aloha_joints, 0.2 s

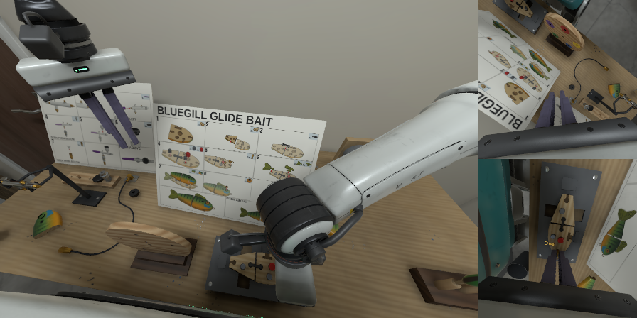R joints 108 14 -107 134 -80 80 -154, 230 -93 42, -1 -22 -98, 100 0 -1, 7. L joints 140 57 -120 107 118 -96 -91, 401 296 227, 0 0 -100, -70 72 0, 13. Torso joints 388. Base. Head 7 46. Camera 150 10 458, 69 8 -72, 12 -99 0
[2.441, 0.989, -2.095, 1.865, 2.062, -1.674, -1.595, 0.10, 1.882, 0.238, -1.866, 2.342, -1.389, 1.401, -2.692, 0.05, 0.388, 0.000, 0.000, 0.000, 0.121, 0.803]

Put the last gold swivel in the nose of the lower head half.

[2.441, 0.989, -2.095, 1.865, 2.062, -1.674, -1.595, 0.10, 1.879, 0.228, -1.868, 2.335, -1.388, 1.404, -2.690, 0.00, 0.388, 0.000, 0.000, 0.000, 0.119, 0.804]
